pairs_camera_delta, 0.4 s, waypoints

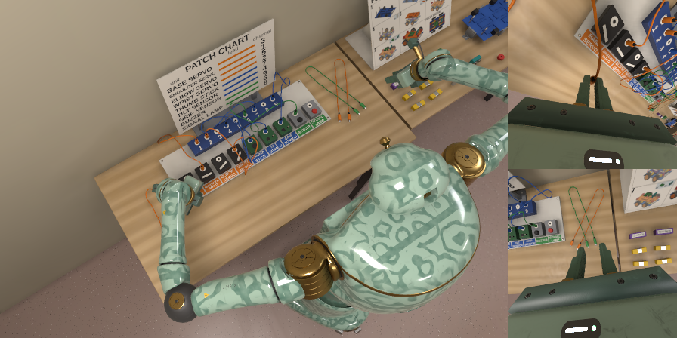R 462 -306 1365, -32 -5 95, 79 -57 23, 26. L -182 90 1322, 18 11 98, 44 -90 2, 10. Base. Camera 1412, 1 -36 -93

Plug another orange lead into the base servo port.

R: position x=+0 y=+0 z=+0 rotation rx=+0.0 ry=+0.1 rz=+0.3 | L: position x=-38 y=-76 z=-9 rotation rx=+14.1 ry=-21.5 rz=+21.5 grip=-10 | base forward=+0 left=+0 turn_left=+0.0
